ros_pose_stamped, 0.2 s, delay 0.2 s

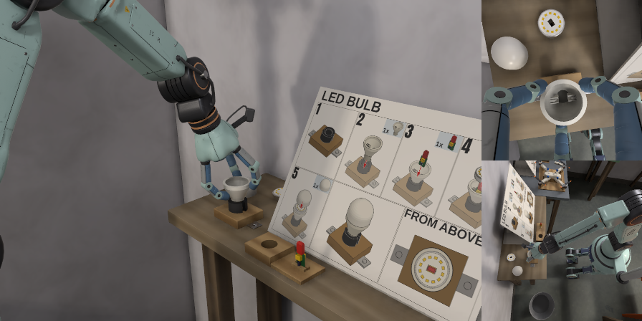R 506 85 75, 39 -6 -92, -55 -81 -18, 49, tips 0 -30 146, 29 16 146, -29 17 146. Camera -76 -723 520, 55 75 -37, 79 -61 -5
pose: {position: {x: 0.5059, y: 0.0849, z: 0.0753}, orientation: {x: -0.932, y: 0.303, z: -0.197, w: 0.034}}
gripper: {position: 0.0486}
thumb: {thumb_x: 0.0000, thumb_y: -0.0296, thumb_z: 0.1463}
index: {index_x: 0.0292, index_y: 0.0165, index_z: 0.1459}
middle: {middle_x: -0.0294, middle_y: 0.0166, middle_z: 0.1457}

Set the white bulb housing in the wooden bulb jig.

pose: {position: {x: 0.5046, y: 0.0849, z: 0.0743}, orientation: {x: -0.932, y: 0.303, z: -0.196, w: 0.033}}
gripper: {position: 0.0558}
thumb: {thumb_x: 0.0000, thumb_y: -0.0347, thumb_z: 0.1464}
index: {index_x: 0.0332, index_y: 0.0189, index_z: 0.1460}
middle: {middle_x: -0.0328, middle_y: 0.0188, middle_z: 0.1456}
